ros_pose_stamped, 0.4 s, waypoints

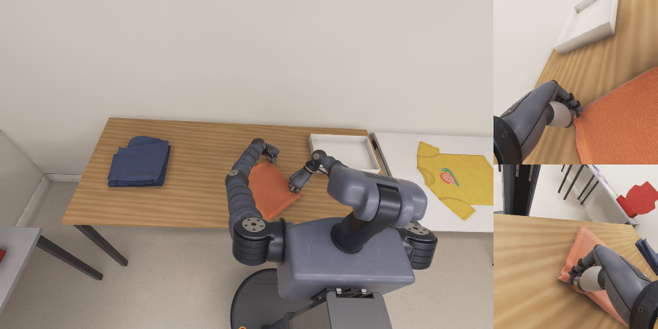R 501 -48 28, -2 2 -100, -63 78 2, 0, tips 14 37 126, 21 52 126, 3 53 125, -13 48 122, -28 49 109. L 691 78 28, 1 -1 -100, -63 78 -2, 0, tips 14 -47 122, 21 -50 125, 1 -52 126, -12 -47 122, -27 -49 109. Base. Camera -178 284 1152, 60 -5 -80, 1 -100 7
right_pose: {position: {x: 0.5008, y: -0.0484, z: 0.0277}, orientation: {x: 0.335, y: -0.942, z: -0.010, w: 0.004}}
right_gripper: {position: 0.0003}
right_thumb: {thumb_x: 0.0144, thumb_y: 0.0368, thumb_z: 0.1258}
right_index: {index_x: 0.0211, index_y: 0.0517, index_z: 0.1260}
right_middle: {middle_x: 0.0031, middle_y: 0.0525, middle_z: 0.1252}
right_ring: {ring_x: -0.0128, ring_y: 0.0478, ring_z: 0.1222}
right_little: {little_x: -0.0279, little_y: 0.0490, little_z: 0.1092}
left_pose: {position: {x: 0.6911, y: 0.0775, z: 0.0277}, orientation: {x: -0.334, y: 0.943, z: -0.008, w: 0.001}}
left_gripper: {position: 0.0000}
left_thumb: {thumb_x: 0.0136, thumb_y: -0.0468, thumb_z: 0.1219}
left_index: {index_x: 0.0214, index_y: -0.0502, index_z: 0.1253}
left_middle: {middle_x: 0.0010, middle_y: -0.0516, middle_z: 0.1264}
left_ring: {ring_x: -0.0125, ring_y: -0.0471, ring_z: 0.1217}
left_little: {little_x: -0.0271, little_y: -0.0490, little_z: 0.1090}
base: {forward: 0.0000, left: 0.0000, turn_left: 0.000}

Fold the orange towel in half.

right_pose: {position: {x: 0.5057, y: -0.0557, z: 0.0335}, orientation: {x: 0.335, y: -0.942, z: -0.010, w: 0.005}}
right_thumb: {thumb_x: 0.0201, thumb_y: 0.0813, thumb_z: 0.1021}
right_index: {index_x: 0.0187, index_y: 0.0270, index_z: 0.1142}
right_middle: {middle_x: 0.0046, middle_y: 0.0423, middle_z: 0.1200}
right_ring: {ring_x: -0.0125, ring_y: 0.0466, ring_z: 0.1217}
right_little: {little_x: -0.0277, little_y: 0.0493, little_z: 0.1092}
left_pose: {position: {x: 0.6938, y: 0.0740, z: 0.0339}, orientation: {x: -0.333, y: 0.943, z: -0.008, w: 0.001}}
left_thumb: {thumb_x: 0.0198, thumb_y: -0.0772, thumb_z: 0.1040}
left_index: {index_x: 0.0191, index_y: -0.0304, index_z: 0.1148}
left_middle: {middle_x: 0.0045, middle_y: -0.0390, middle_z: 0.1191}
left_ring: {ring_x: -0.0125, ring_y: -0.0477, ring_z: 0.1217}
left_little: {little_x: -0.0275, little_y: -0.0493, little_z: 0.1090}
